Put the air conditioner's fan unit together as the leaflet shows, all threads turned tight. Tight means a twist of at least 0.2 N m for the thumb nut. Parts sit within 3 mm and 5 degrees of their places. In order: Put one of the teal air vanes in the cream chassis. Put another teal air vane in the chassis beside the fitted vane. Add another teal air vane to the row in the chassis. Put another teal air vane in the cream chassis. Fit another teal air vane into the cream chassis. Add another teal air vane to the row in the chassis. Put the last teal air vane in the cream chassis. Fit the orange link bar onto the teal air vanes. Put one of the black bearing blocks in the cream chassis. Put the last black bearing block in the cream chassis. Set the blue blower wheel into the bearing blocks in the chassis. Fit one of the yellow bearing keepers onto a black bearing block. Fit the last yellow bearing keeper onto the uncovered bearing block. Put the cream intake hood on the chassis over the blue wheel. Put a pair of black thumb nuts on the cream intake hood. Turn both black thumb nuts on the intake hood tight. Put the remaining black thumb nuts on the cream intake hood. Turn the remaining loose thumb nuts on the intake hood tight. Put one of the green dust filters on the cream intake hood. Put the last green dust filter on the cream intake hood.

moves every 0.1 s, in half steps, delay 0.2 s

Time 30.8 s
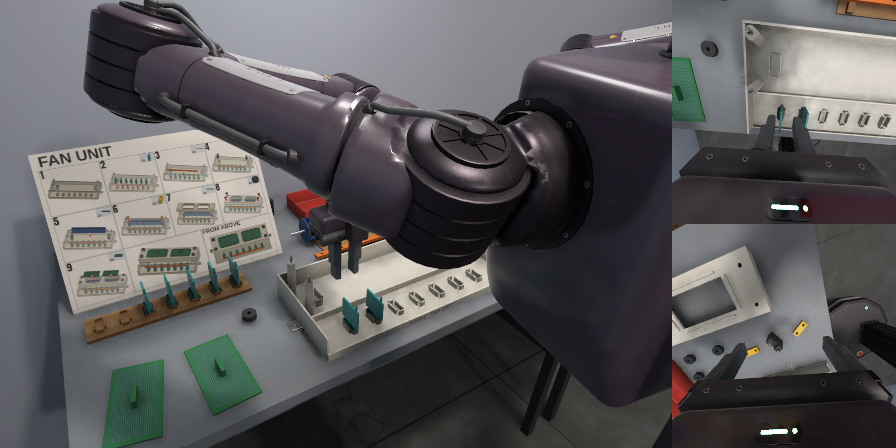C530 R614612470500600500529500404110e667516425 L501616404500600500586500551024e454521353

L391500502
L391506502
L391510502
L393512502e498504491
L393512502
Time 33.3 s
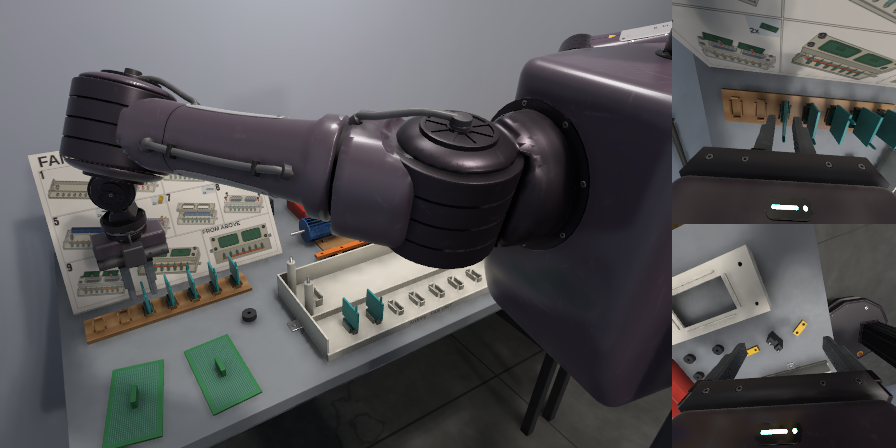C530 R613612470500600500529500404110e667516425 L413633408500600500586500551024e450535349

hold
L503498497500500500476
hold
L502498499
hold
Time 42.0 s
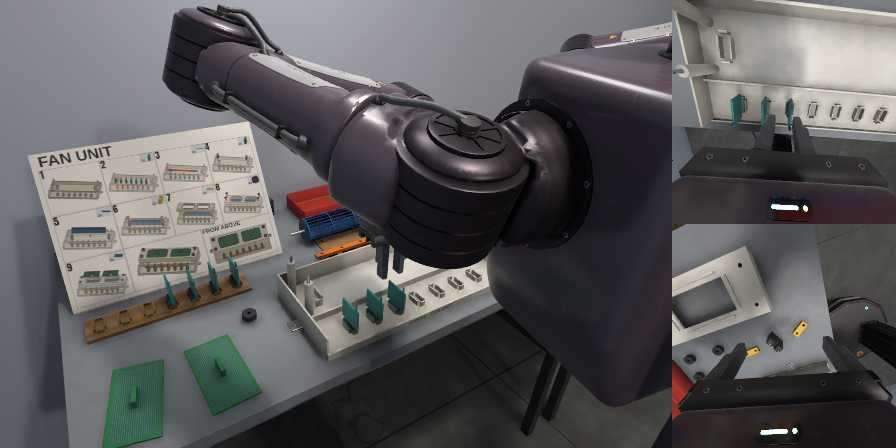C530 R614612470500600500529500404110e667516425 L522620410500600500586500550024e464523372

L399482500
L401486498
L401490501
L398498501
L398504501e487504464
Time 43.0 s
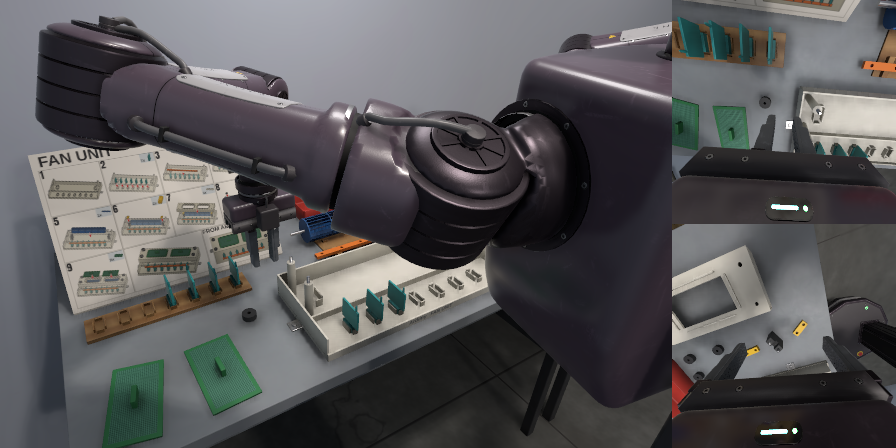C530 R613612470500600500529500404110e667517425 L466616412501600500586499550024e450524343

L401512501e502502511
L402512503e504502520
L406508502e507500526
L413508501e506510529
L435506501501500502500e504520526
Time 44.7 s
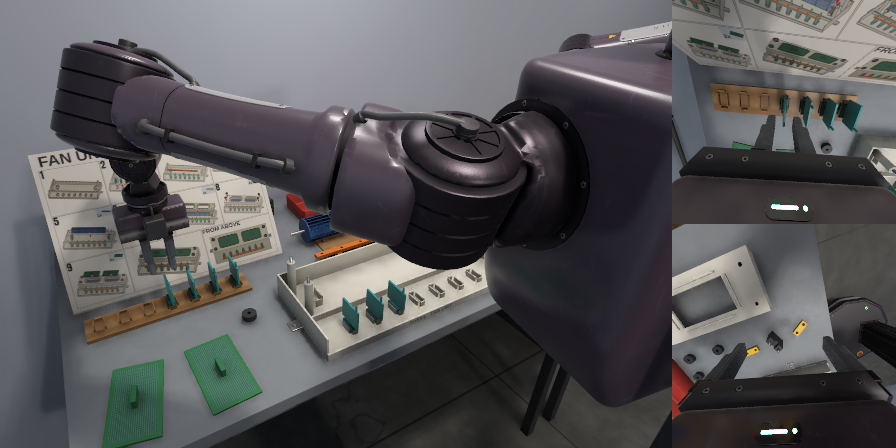C530 R613612470500600500529500404110e667516425 L422622413500600500586500550024e450528348

L504500499
L504514499
L503530500
L502542499
L502546499
L502542499500498500500e502532514
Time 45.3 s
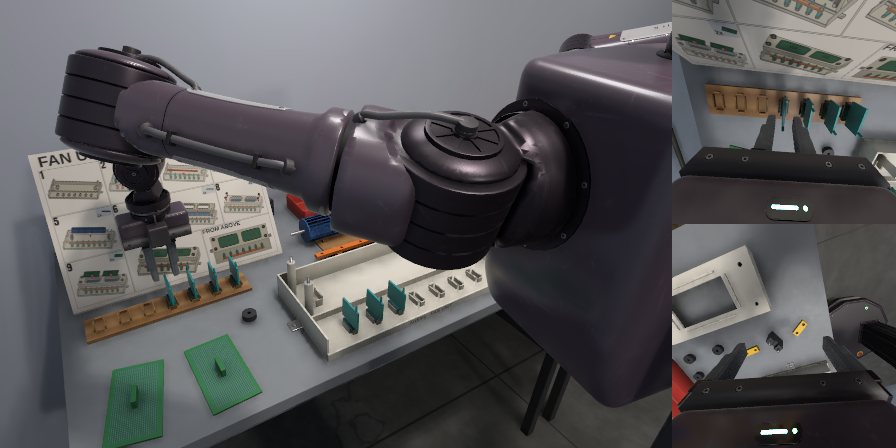C530 R613612470500600500529500404110e667516425 L422627413500600500586500550024e450530349

L503532497
L503518497500500500500
L502504499
hold
L502496499500500500476
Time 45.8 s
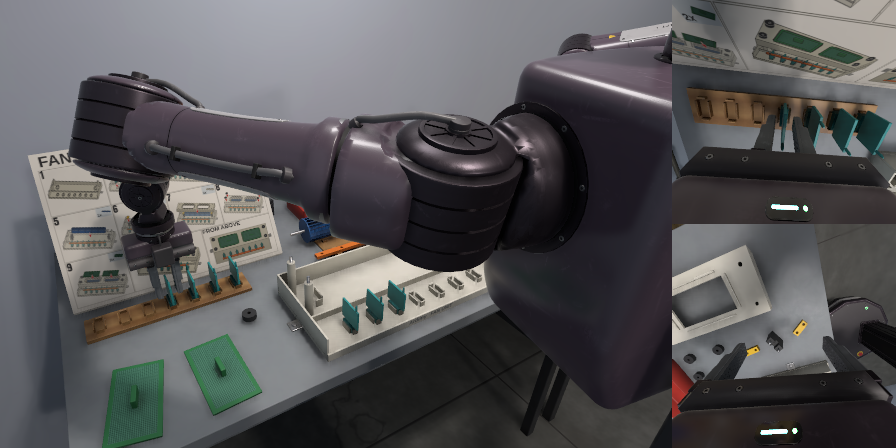C530 R613612470500600500529500404110e667517425 L422636413500600500586500551024e451536351

hold
L503498497
hold
hold
hold
L502498499
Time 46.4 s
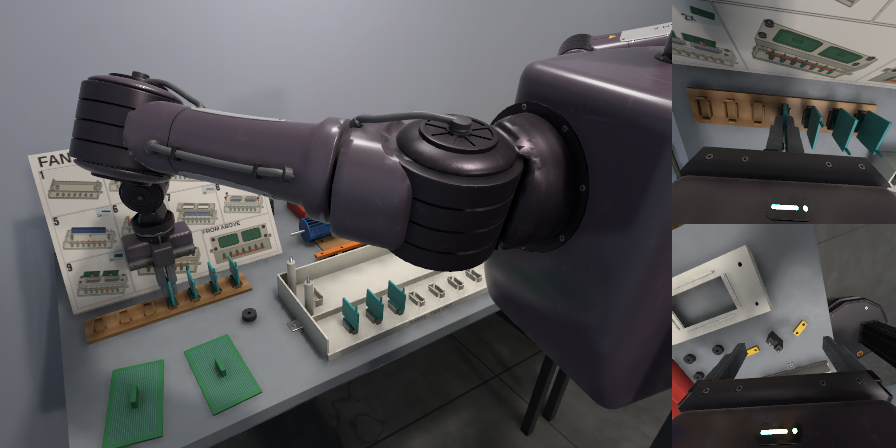C530 R613612470500600500529500404110e667517425 L422636413500600500586500551003e451536351

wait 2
L502478499
L503456497
L506428498
L514412498
L544420499
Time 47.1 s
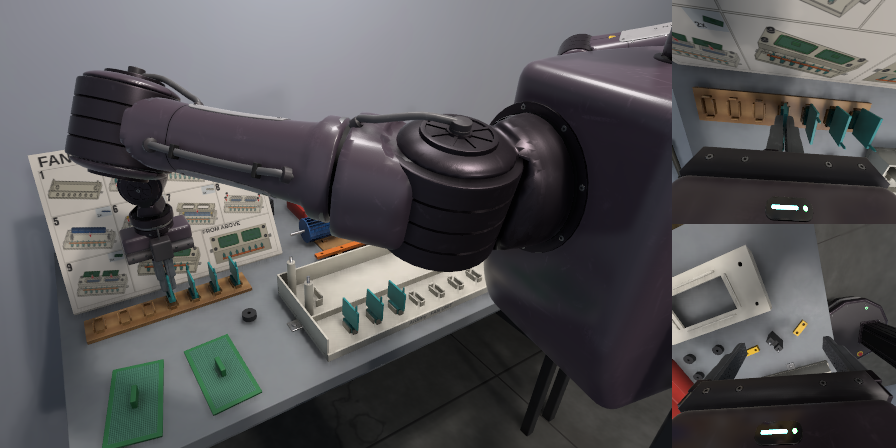C530 R613612470500600500529500404110e667517425 L422631413500600500586500551003e450534349

L574442500
L592464500
L601480500
L603486501e503484503
L605486502e507474515
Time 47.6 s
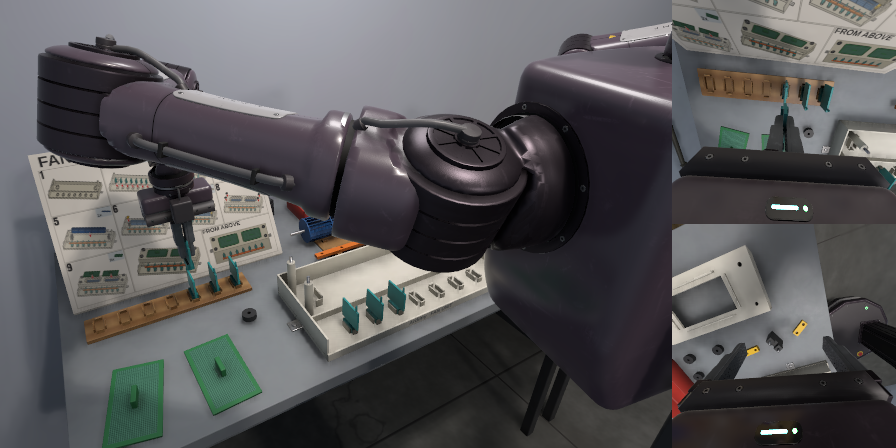C530 R613612470500600500529500404110e667517425 L436613414500600500586500551003e449527342

L606486501e509480519
L605488499e511480525
L603488501e515474532
L602488502
L603494501
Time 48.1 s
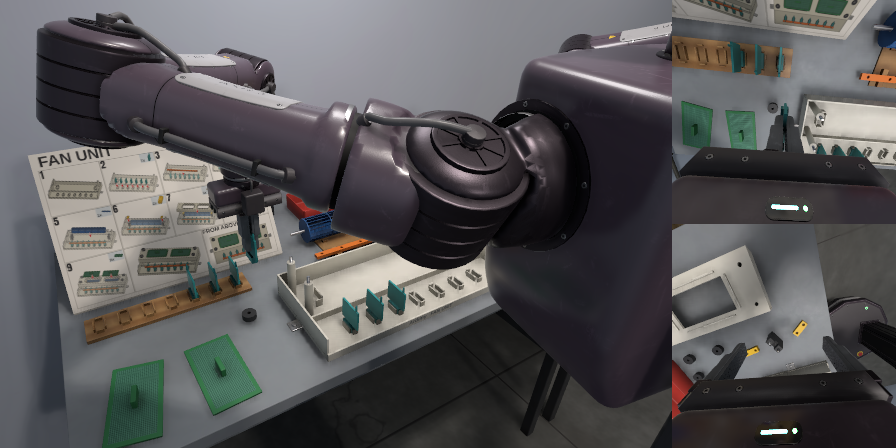C530 R613612470500600500529500404110e667516425 L465610414500600500586500551003e451522344

L603500501
L602506502500502500500
L602510502e532490562
L603512501e543476566
L602510499e549476566
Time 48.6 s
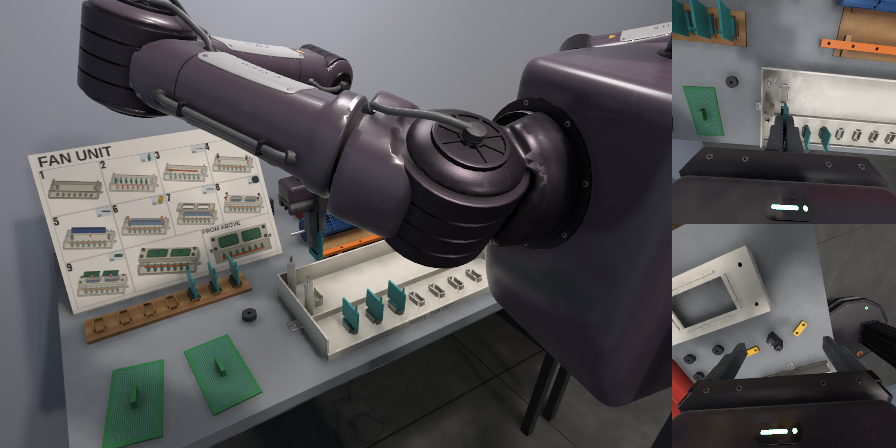C530 R613612470500600500529500404110e667516425 L494609415500600500586500550003e455519356

L601510500
L602512502
L601518500
L595526500
L571548500
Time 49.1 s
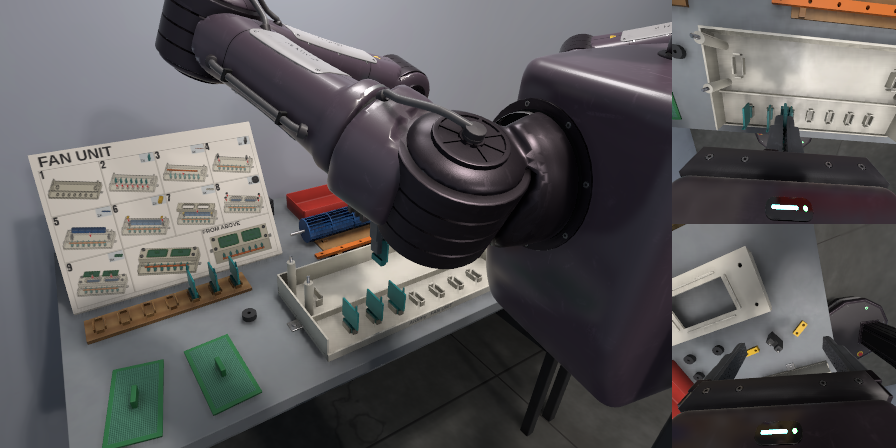C530 R614612470500600500529500404110e667516425 L522613416500600500586500550003e468516374

L544568499e539538543
L520564499
L503546497
L497522497
hold
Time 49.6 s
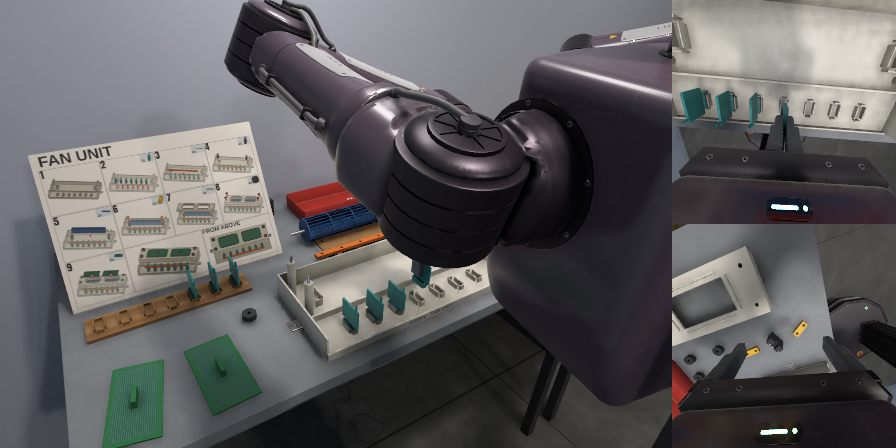C530 R614612470500600500529500404110e667516425 L540627416500600500586500550003e480524387

L499498498
hold
hold
hold
L496498498
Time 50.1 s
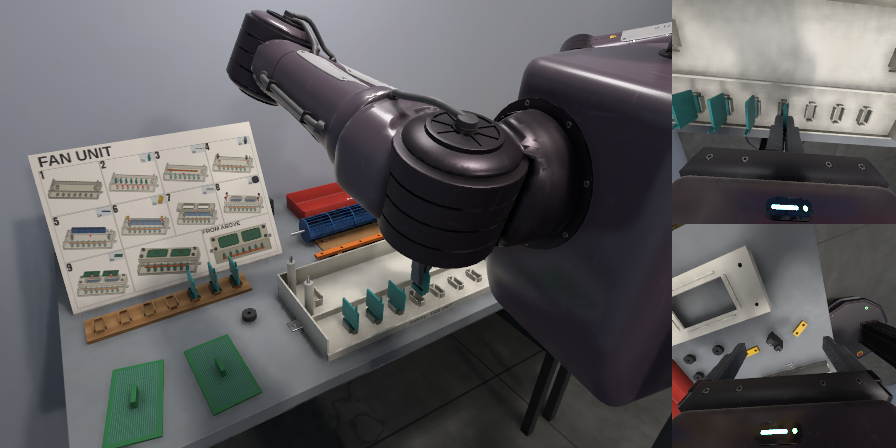C530 R614612470500600500529500404110e667516425 L540630416500600500586500550003e481526388

hold
L497500497
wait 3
L499500498
L499504498
L499510496
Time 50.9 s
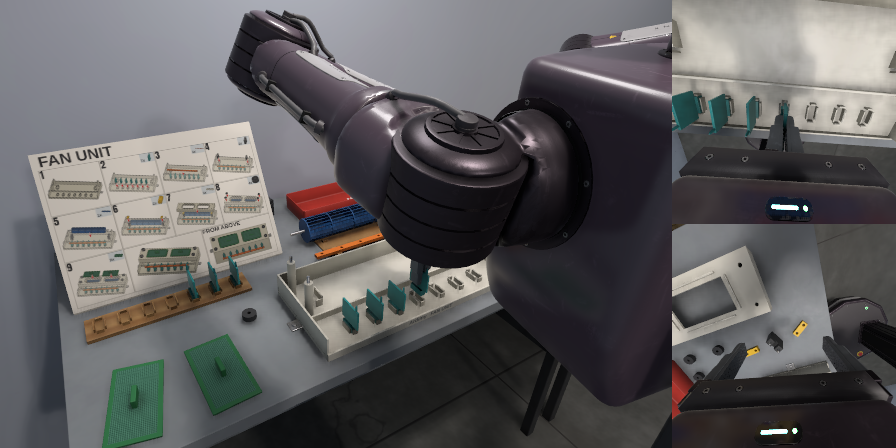C530 R614612470500600500529500404110e667516425 L539630416500600500586500550003e480526388

L499510496
L499510498
L500510497
L499510496
L499510498
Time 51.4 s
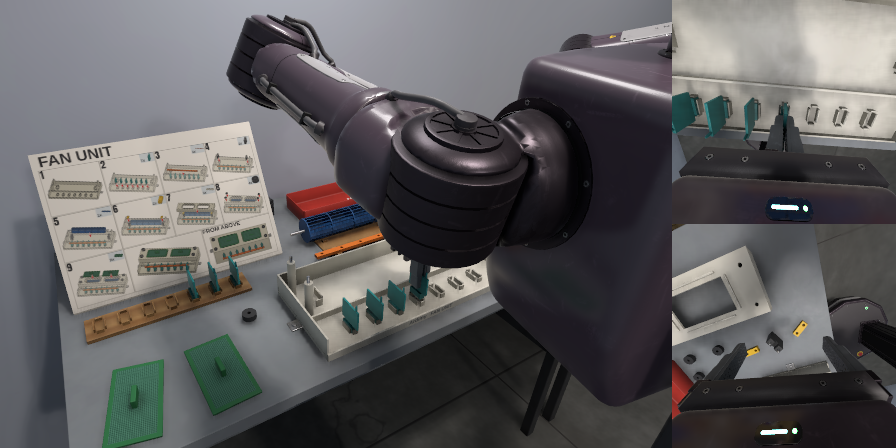C530 R614612470500600500529500404110e667516425 L539632416500600500586500550003e481527388

L499510498
L500510497
L500506497
L499502498
hold
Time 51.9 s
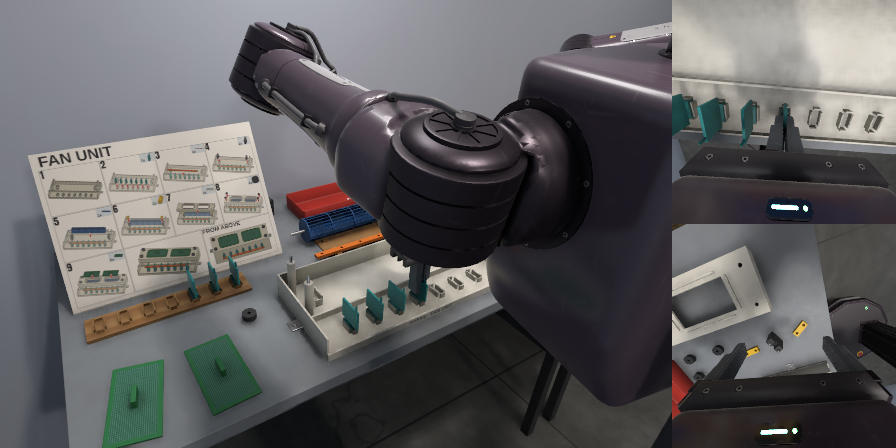C530 R614612470500600500529500404110e667516425 L539636416500600500586500550003e481529389

hold
L499498498
hold
hold
hold
L499500498500500500513
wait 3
L500500497
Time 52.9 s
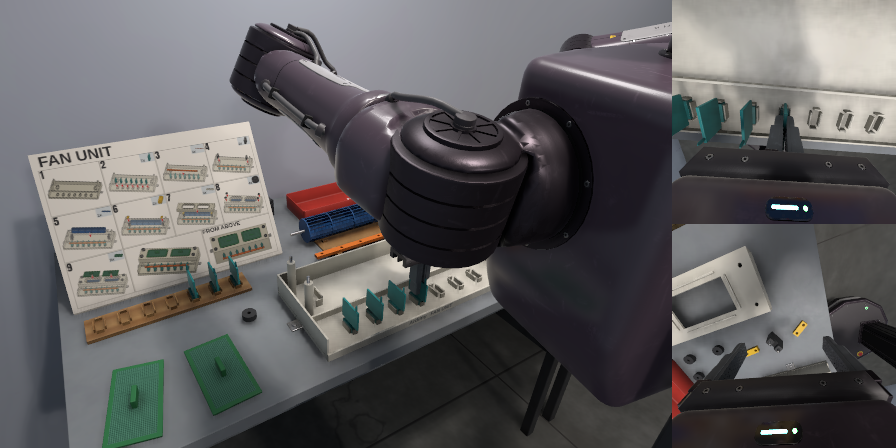C530 R614612470500600500529500404110e667516425 L539636416500600500586500550007e481529389

hold
hold
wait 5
L499492496
L499474496
L496452498502496499508
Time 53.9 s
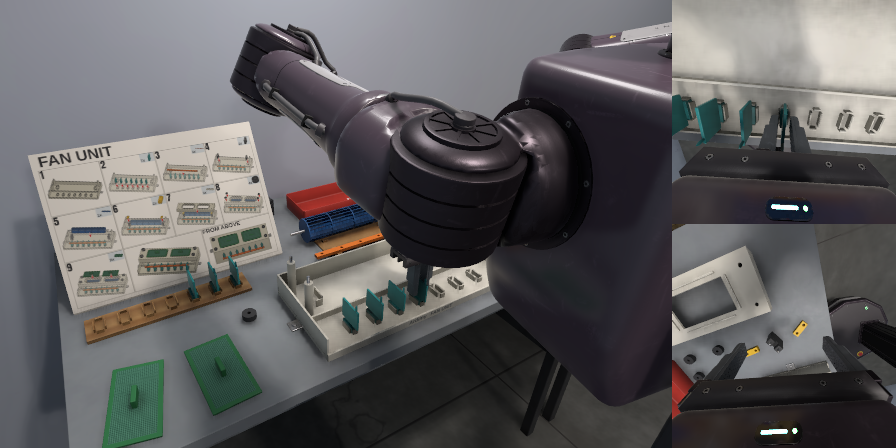C530 R614612470500600500529500404110e667516425 L539636416500600500586500550016e481529389

L486430499500490500500
L467428499500474500500
L433452499500446500500
L406476499500422500500e438498443
L395486498500414500500e443502441
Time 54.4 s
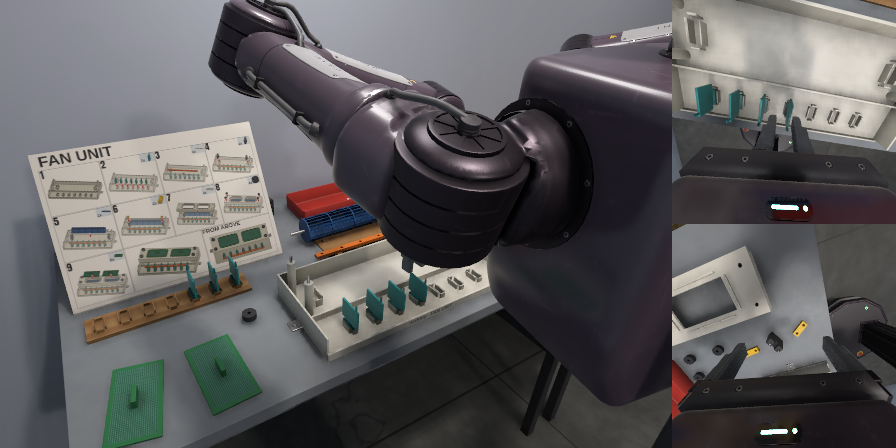C530 R614612470500600500529500404110e667516425 L534621417500600501578499563024e476522384

L397486499498414501500e449502441
L397486499498416501500e459494443
L398486501500416500500e466486442
L399486500500416500500
L398488498498414501500
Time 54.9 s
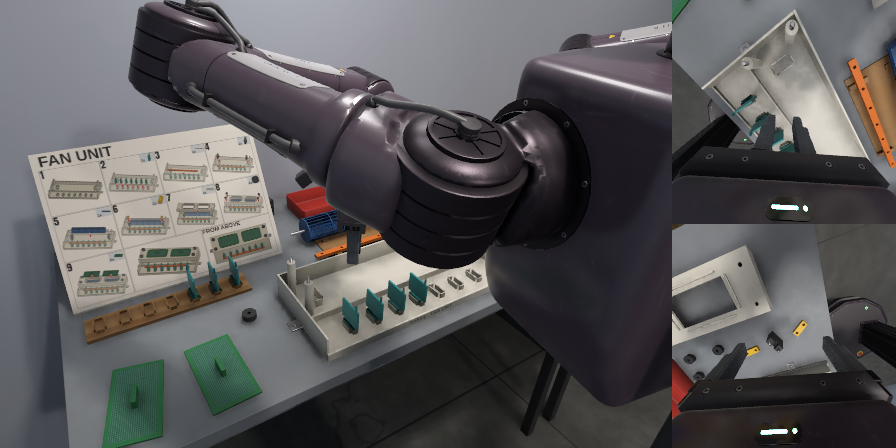C530 R613612470500600500529500404110e667516425 L505617417500600500507500600024e461522367

L398492501498414501500
L398496501500414500500
L398500501501414502500e486512472
L399506500500416503500e490508479
L399510500498416501500e493512485
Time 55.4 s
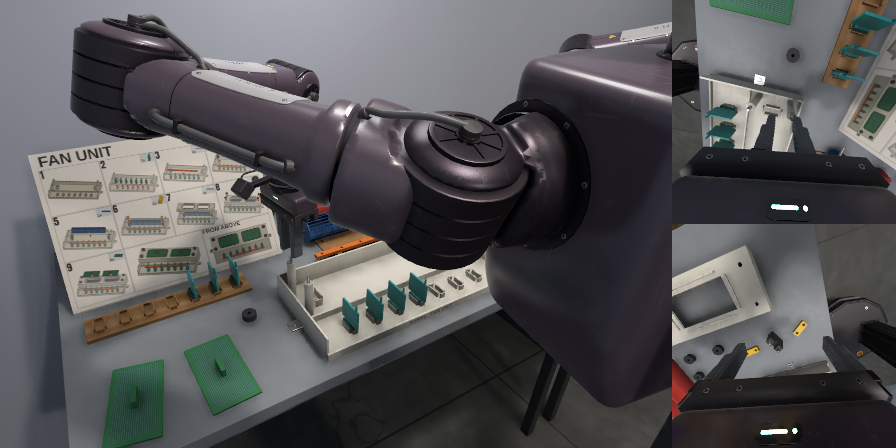C530 R613612470500600500529500404110e667516425 L477615418501600500431501572024e453524352

L399514500500416500500e496516495
L401514501501416502500
L401516501500416503500
L405516500498420501500
L418512500500428500500
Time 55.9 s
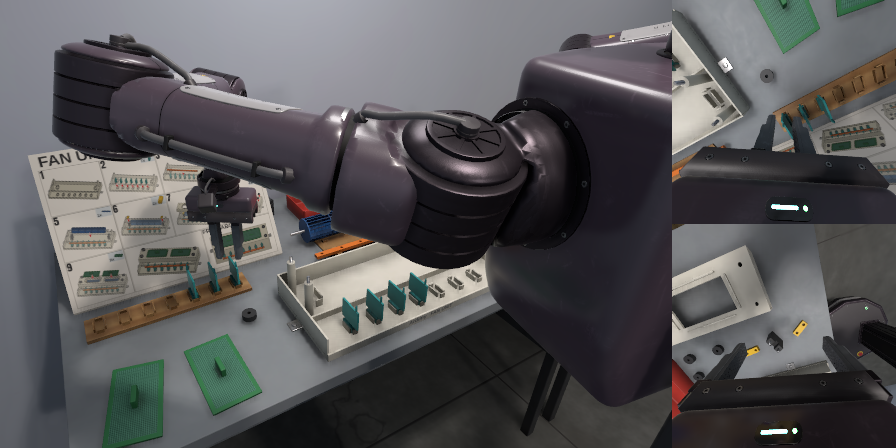C530 R613612470500600500529500404110e667516425 L448618418500600500400500499024e450527347

L439508500501446502500
L462504499501468502500
L485500497501486502500
hold
hold
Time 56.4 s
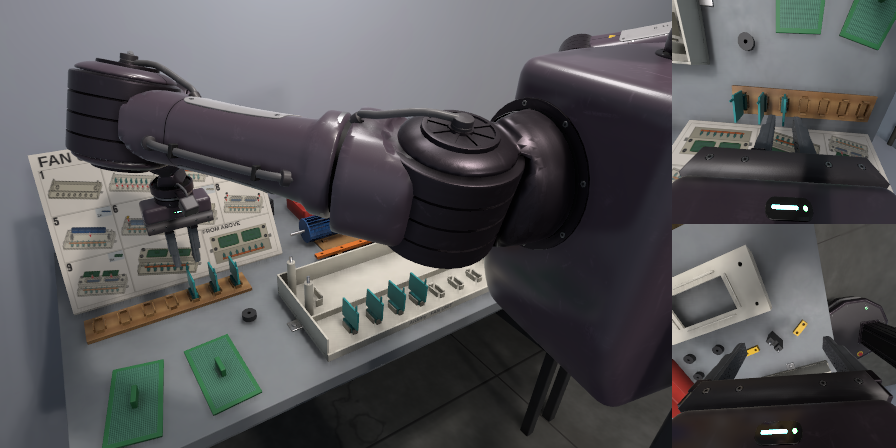C530 R613612470500600500529500404110e667516425 L431621418501600500414500450024e451532350

hold
hold
L504498499
hold
L504498499
hold
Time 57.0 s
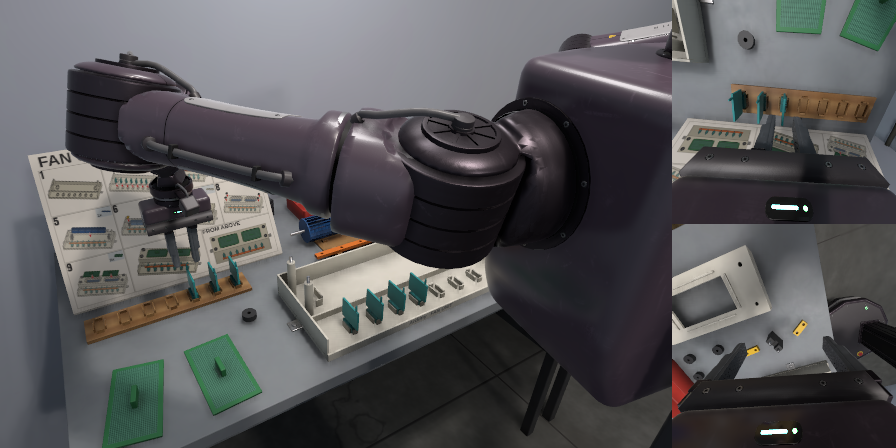C530 R613612470500600500529500404110e667516425 L431621419500600500414500449024e451532350

hold
L500516497
L502534496
L503544497e507510520
L502544499e507514520
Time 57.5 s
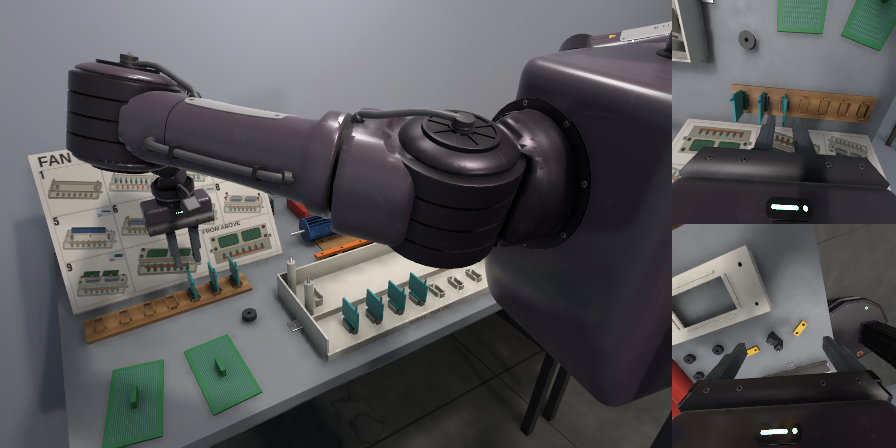C530 R613612470500600500529500404110e667516425 L431623419500600500414500449024e451532350

L502540499500500500500
L502534496
L500518497
hold
L502498499
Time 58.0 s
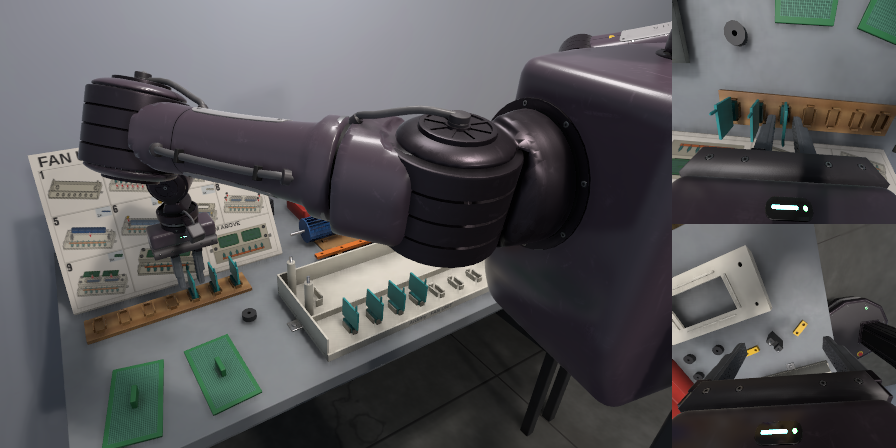C530 R613612470500600500529500404110e667516425 L431635418500600500414500449024e451536352

L503498497500500500476
hold
L502498499
hold
hold
hold
